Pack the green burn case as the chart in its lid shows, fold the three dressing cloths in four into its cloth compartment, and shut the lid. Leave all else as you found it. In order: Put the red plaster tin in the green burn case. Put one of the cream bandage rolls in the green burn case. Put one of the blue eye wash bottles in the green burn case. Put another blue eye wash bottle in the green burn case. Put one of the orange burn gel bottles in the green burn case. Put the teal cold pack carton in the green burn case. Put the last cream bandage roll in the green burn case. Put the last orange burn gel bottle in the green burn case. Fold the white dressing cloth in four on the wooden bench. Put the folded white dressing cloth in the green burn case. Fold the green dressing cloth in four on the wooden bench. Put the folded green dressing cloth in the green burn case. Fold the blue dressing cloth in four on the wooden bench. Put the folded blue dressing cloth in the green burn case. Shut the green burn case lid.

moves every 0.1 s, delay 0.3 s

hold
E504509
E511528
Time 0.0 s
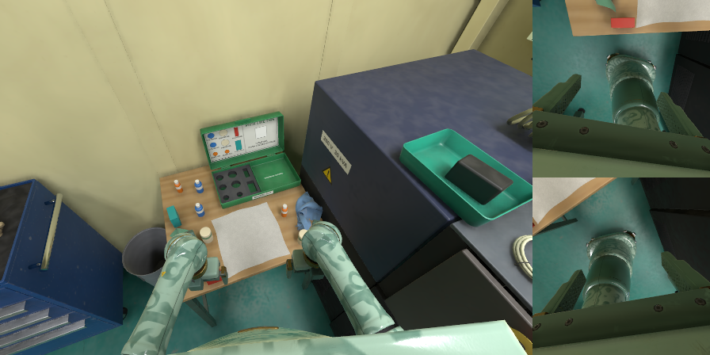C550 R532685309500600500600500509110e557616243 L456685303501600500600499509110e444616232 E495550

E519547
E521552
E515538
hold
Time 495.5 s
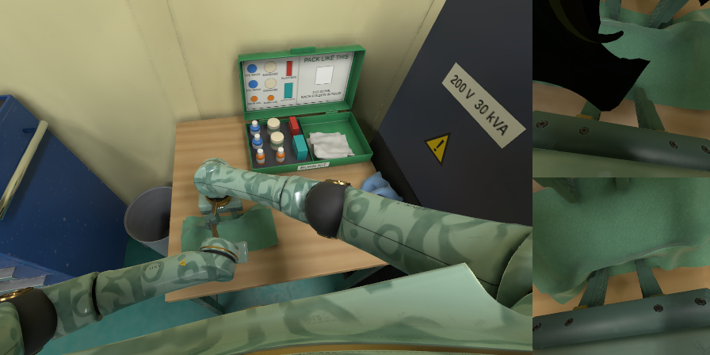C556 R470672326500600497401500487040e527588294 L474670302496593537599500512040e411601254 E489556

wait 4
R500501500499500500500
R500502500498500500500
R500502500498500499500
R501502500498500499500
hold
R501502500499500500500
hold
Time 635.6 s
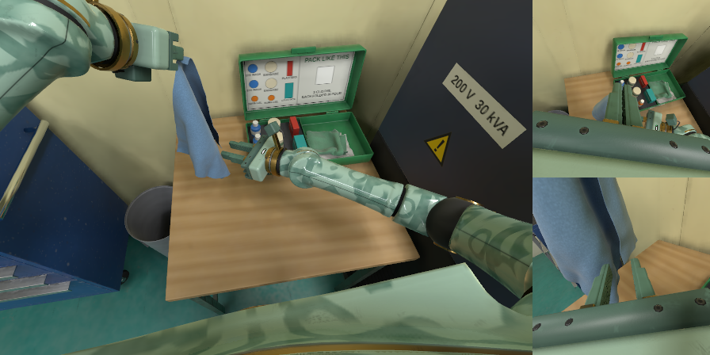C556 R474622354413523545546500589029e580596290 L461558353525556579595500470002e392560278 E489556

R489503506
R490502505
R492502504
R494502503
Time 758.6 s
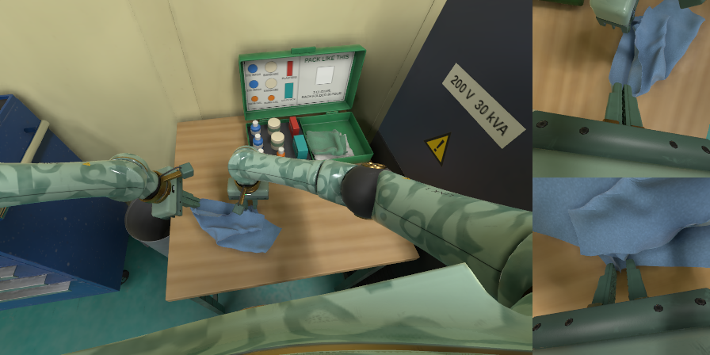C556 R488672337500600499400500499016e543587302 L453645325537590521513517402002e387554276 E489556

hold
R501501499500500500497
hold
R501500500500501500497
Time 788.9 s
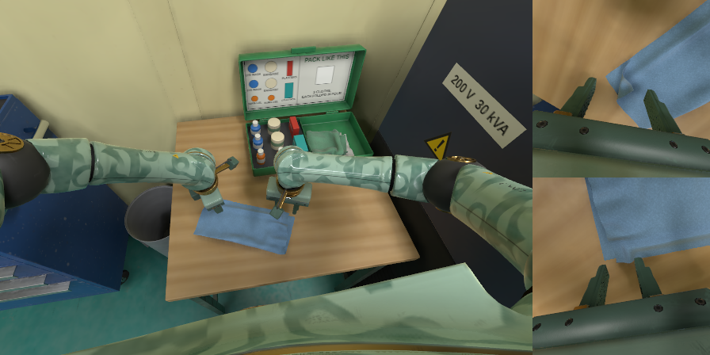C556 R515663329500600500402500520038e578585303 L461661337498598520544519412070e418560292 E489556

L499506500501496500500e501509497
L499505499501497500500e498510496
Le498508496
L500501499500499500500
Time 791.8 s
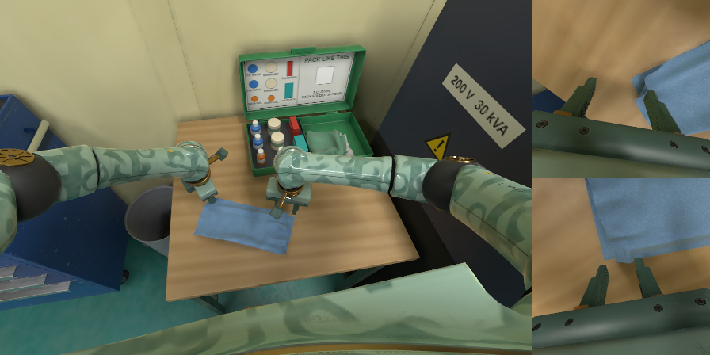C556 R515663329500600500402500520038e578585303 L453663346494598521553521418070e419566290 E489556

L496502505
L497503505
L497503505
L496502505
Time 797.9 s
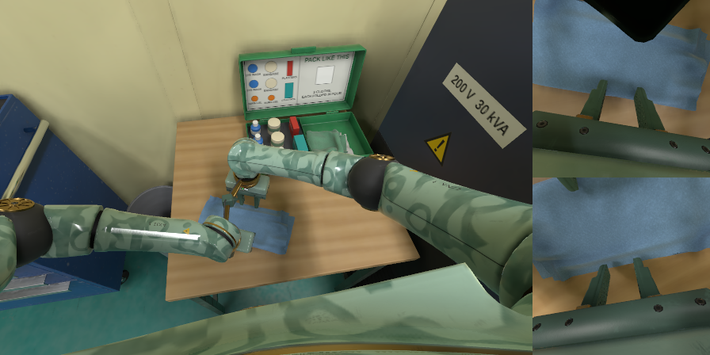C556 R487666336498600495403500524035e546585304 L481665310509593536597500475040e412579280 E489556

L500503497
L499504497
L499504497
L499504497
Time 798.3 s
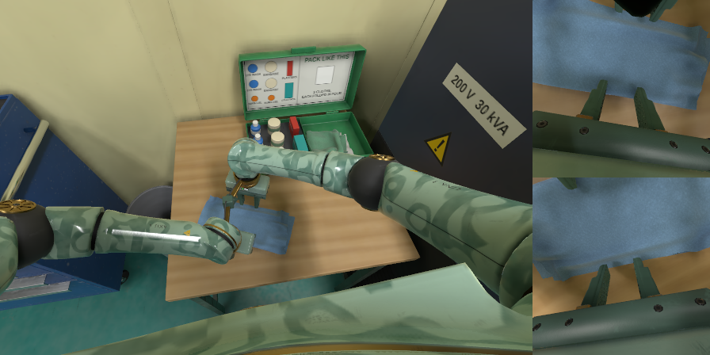C556 R487666336498600495403500524035e546585304 L481666309509593536597500475040e413580279 E489556

L500504497
L500503498
L500503498
L499503498
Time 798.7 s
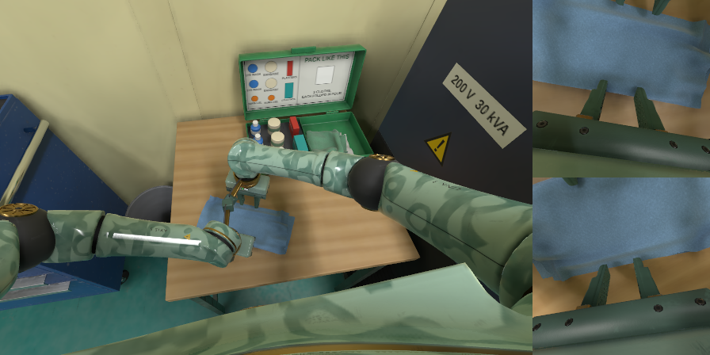C556 R487666336498600495403500524035e546585304 L481667308509593536597500475040e413581279 E489556

L499503498
L500503498
L500503499
L500502499
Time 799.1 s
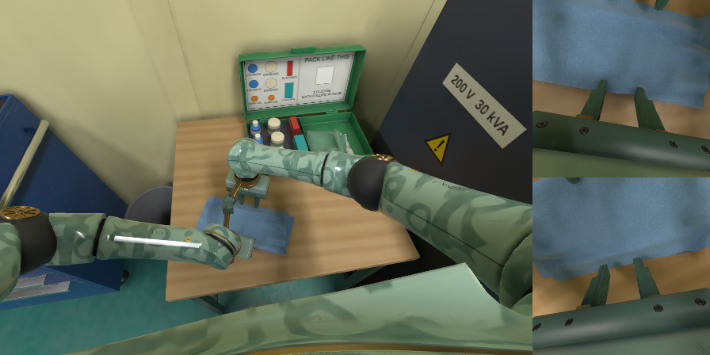C556 R487666336498600495403500524035e546585304 L480669307509593536597500475040e413582278 E489556

L500502499
hold
hold
hold
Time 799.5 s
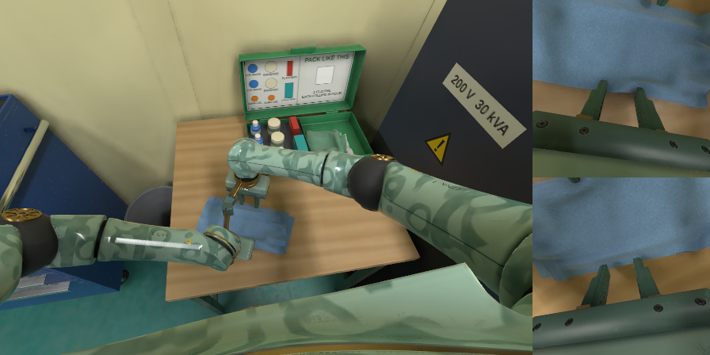C556 R487666336498600495403500524035e546585304 L480670307509593536597500475040e413583277 E489556

L500500500
R500500500500500500503
R499501501501500500500
R498501501
R498501501501500499500
R498501502
R497502502501500500500
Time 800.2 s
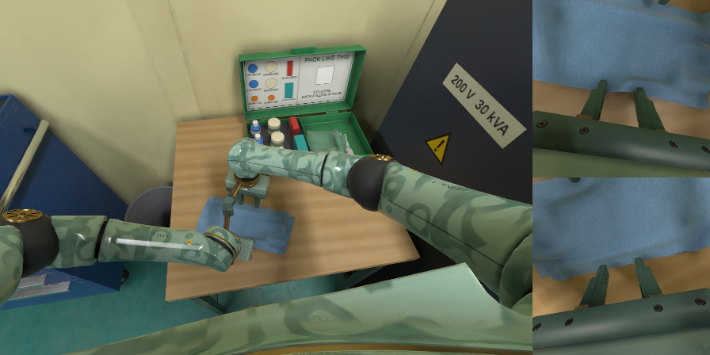C556 R487666336498600495403499524039e546585304 L480670307509593536597500475040e413583277 E489556

R497502502502500500500
R498501502
R498501502
hold
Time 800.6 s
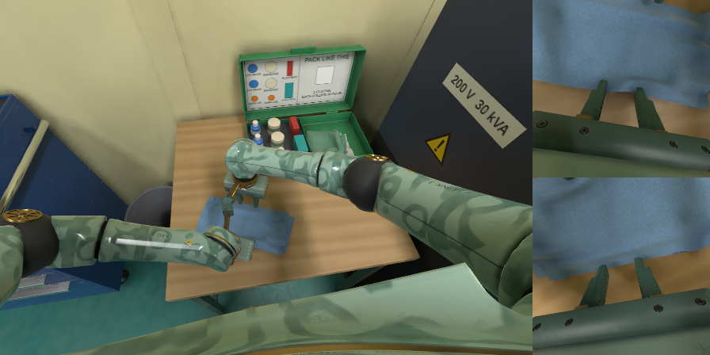C556 R486667337499600497403500524038e543585304 L480670307509593536597500475040e413583277 E489556

R499500500
hold
hold
hold
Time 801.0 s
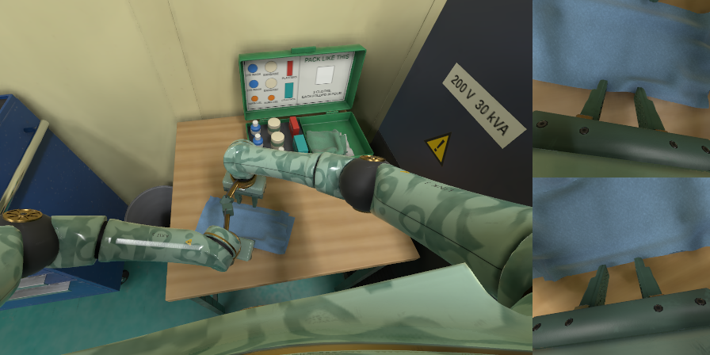C556 R485668338499600498403500524038e542585304 L480670307509593536597500475040e413583277 E489556

R500501500501499500500
R500503500
R500505500
R500506500
R500506500
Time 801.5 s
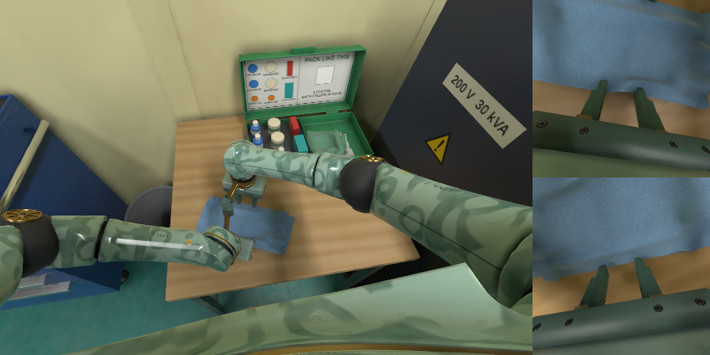C556 R485669338499600499403500524038e542585303 L480670307509593536597500475040e413583277 E489556

R500505500
R500505500
R500504500
R500502500
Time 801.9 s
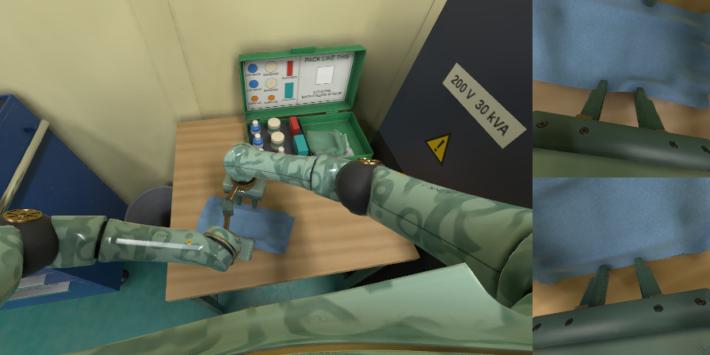C556 R485671338499600499403500523038e540585302 L480670307509593536597500475040e413583277 E489556

R500502500
hold
R500502500500500499503
hold
R500502499500500500500
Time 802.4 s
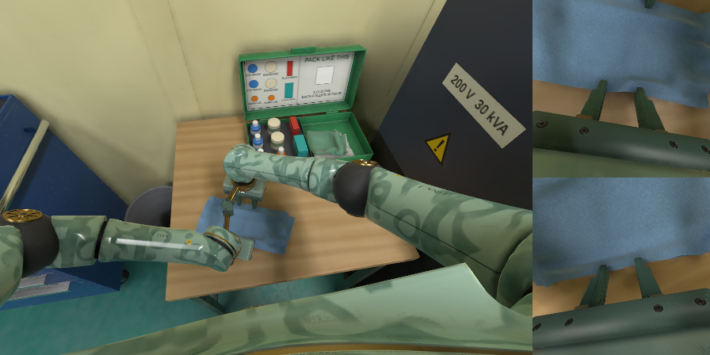C556 R485672338499600499403500523038e539586302 L480670307509593536597500475040e413583277 E489556

R501502499500500500497
hold
hold
R501502499500500500497
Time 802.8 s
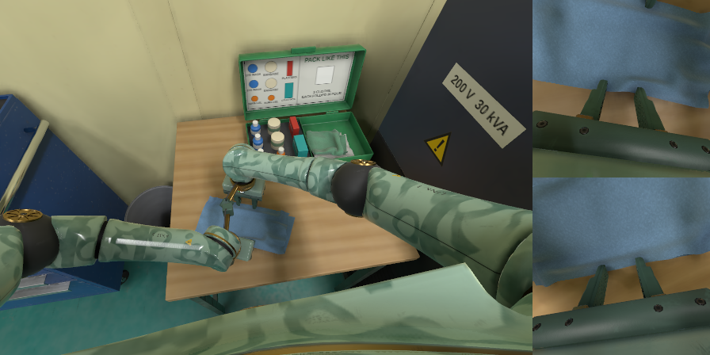C556 R485672338500600499403500523041e538586302 L480670307509593536597500475040e413583277 E489556

hold
hold
hold
R501502499500500499496
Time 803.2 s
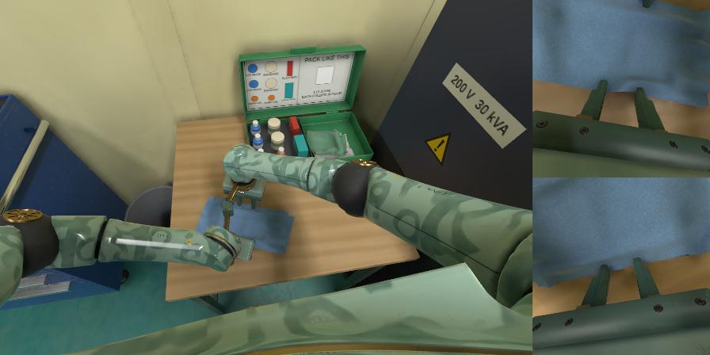C556 R485672338499600499403500523035e539586302 L480670307509593536597500475040e413583277 E489556

hold
hold
hold
R501502499500500500496
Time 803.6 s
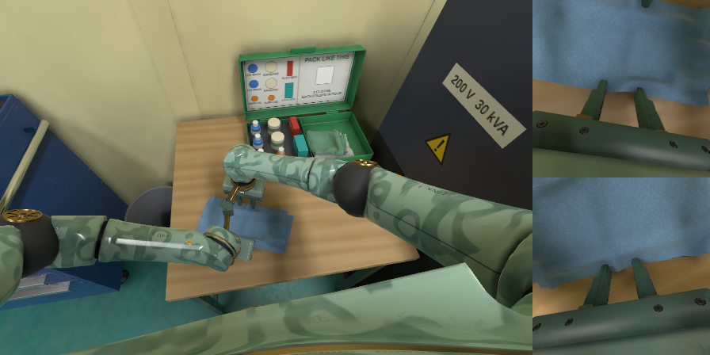C556 R485672338499600499403500523032e539586302 L480670307509593536597500475040e413583277 E489556

hold
R501502499500500500497
hold
R501502500500500499497
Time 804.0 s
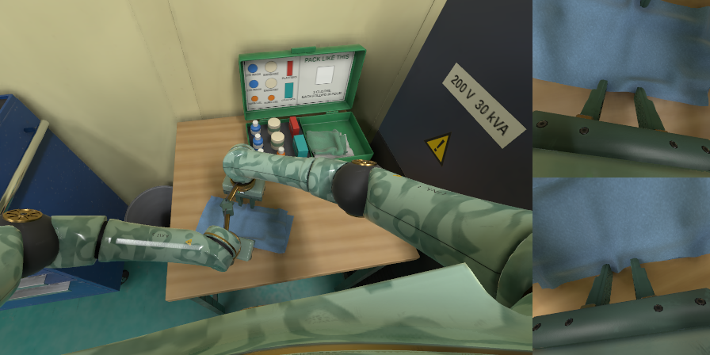C556 R485672338499600499403500523028e539586302 L480670307509593536597500475040e413583277 E489556

hold
R501502499500500500496
R502502499
R502502499500500500497
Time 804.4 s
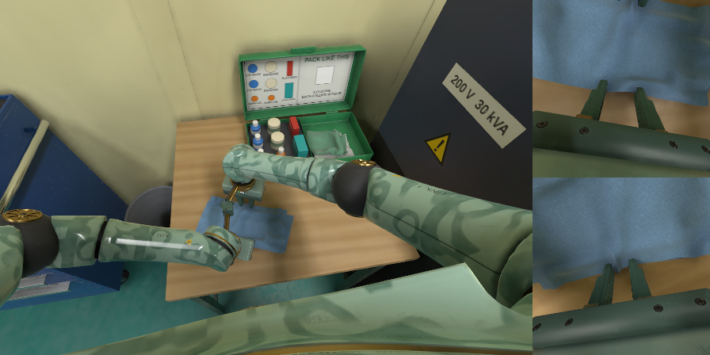C556 R485672338500600499403500523022e538586302 L480670307509593536597500475040e413583277 E489556

hold
R501502500500500499497
hold
hold
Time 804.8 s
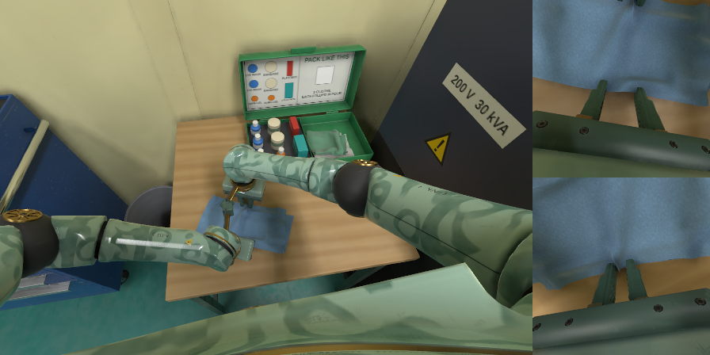C556 R485672338499600499403499523016e539586302 L480670307509593536597500475040e413583277 E489556

hold
R502501499500500500497
hold
R501500500500500500497
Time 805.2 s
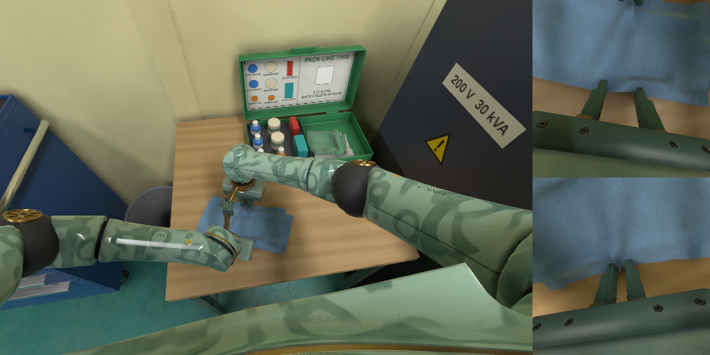C556 R485672338500600499403500523013e538586302 L480670307509593536597500475040e413583277 E489556

hold
R500501500500500500497
hold
hold
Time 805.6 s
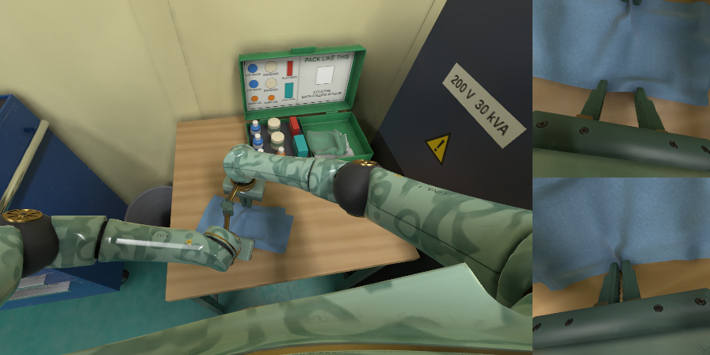C556 R485672338500600499403500523006e539586302 L480670307509593536597500475040e413583277 E489556

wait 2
R500500499500500500508
R500499499
R500498498
R500497498
R500496497
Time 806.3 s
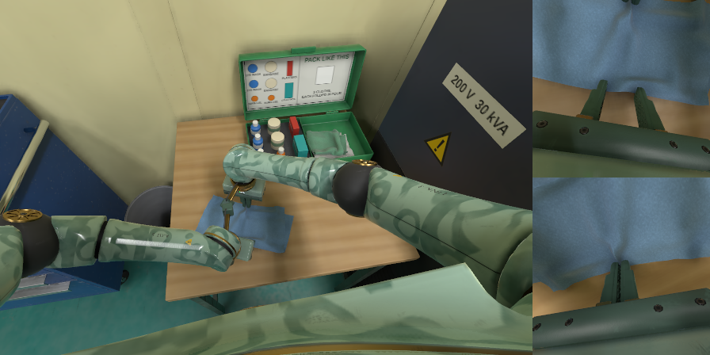C556 R485672338500600499403500523002e539586302 L480670307509593536597500475040e413583277 E489556

R500495497
R500495497
R500495497
R499495497
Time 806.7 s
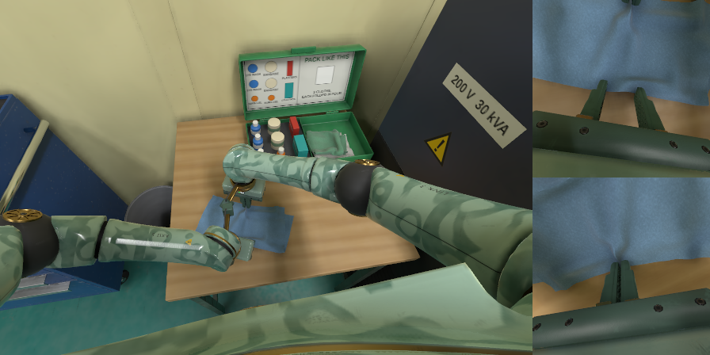C556 R485671337500600499403500523002e540586302 L480670307509593536597500475040e413583277 E489556

R499495497
R499495497
R500496497
R500497498
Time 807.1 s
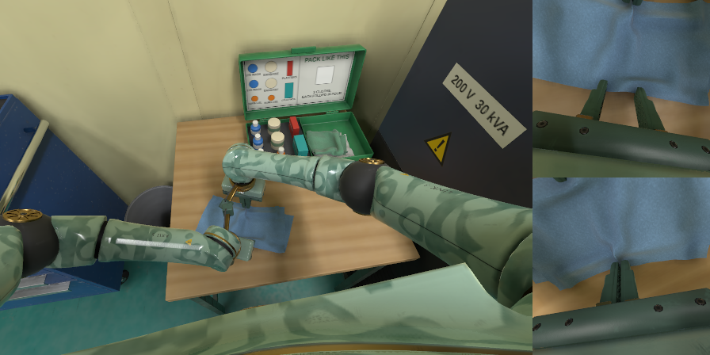C556 R485669336500600499403500523002e542586303 L480670307509593536597500475040e413583277 E489556

R500498499
hold
hold
hold
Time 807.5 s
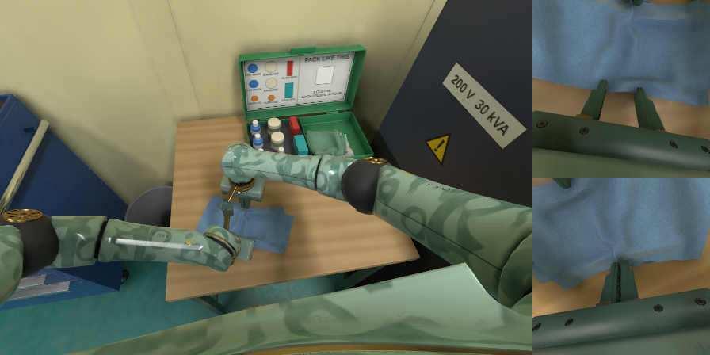C556 R484667335499600499403500523002e543586303 L480670307509593536597500475040e413583277 E489556

hold
R501500499
R502500499
R504501499
R504501499
R504501498
R504501498
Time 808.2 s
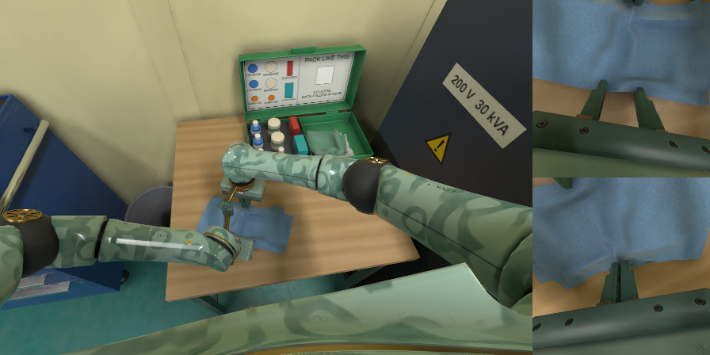C556 R485667335500600499403500523002e544586303 L480670307509593536597500475040e413583277 E489556

R505501499
R505501499
R504502499
R503502499
